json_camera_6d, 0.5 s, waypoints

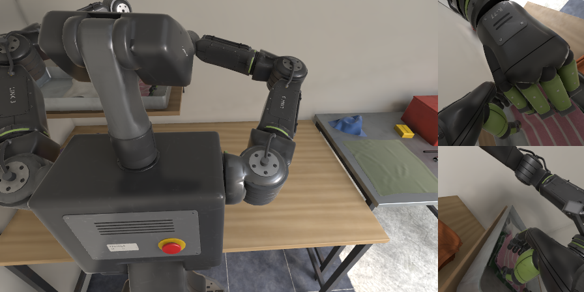R -254 -196 782, -34 49 81, -94 -13 -32, 38, tips 15 21 124, 21 73 126, 4 74 126, -13 74 122, -27 76 109. L -264 -263 855, -34 55 77, -94 -14 -31, 38, tips 15 -21 125, 21 -74 125, 4 -74 125, -13 -74 122, -27 -76 110. Base. Camera 777, 1 -76 -65
{"right": {"position": [-0.254, -0.196, 0.782], "rotation": [0.049, 0.865, -0.500, -0.939, -0.131, -0.318], "gripper": 0.038, "thumb": [0.015, 0.021, 0.124], "index": [0.021, 0.073, 0.126], "middle": [0.004, 0.074, 0.126], "ring": [-0.013, 0.074, 0.122], "little": [-0.027, 0.076, 0.109]}, "left": {"position": [-0.264, -0.263, 0.855], "rotation": [0.059, 0.824, -0.564, -0.940, -0.144, -0.310], "gripper": 0.038, "thumb": [0.015, -0.021, 0.125], "index": [0.021, -0.074, 0.125], "middle": [0.004, -0.074, 0.125], "ring": [-0.013, -0.074, 0.122], "little": [-0.027, -0.076, 0.110]}, "base": [0.000, 0.000, 0.000]}

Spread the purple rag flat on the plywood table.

{"right": {"position": [-0.243, -0.236, 0.730], "rotation": [0.053, 0.866, -0.497, -0.988, -0.026, -0.150], "gripper": 0.045, "thumb": [0.015, 0.017, 0.124], "index": [0.021, 0.076, 0.126], "middle": [0.004, 0.076, 0.126], "ring": [-0.013, 0.076, 0.122], "little": [-0.027, 0.079, 0.109]}, "left": {"position": [-0.254, -0.311, 0.813], "rotation": [0.061, 0.824, -0.563, -0.988, -0.028, -0.149], "gripper": 0.044, "thumb": [0.015, -0.017, 0.125], "index": [0.021, -0.076, 0.125], "middle": [0.004, -0.076, 0.125], "ring": [-0.012, -0.077, 0.122], "little": [-0.027, -0.078, 0.110]}, "base": [0.000, 0.000, 0.000]}
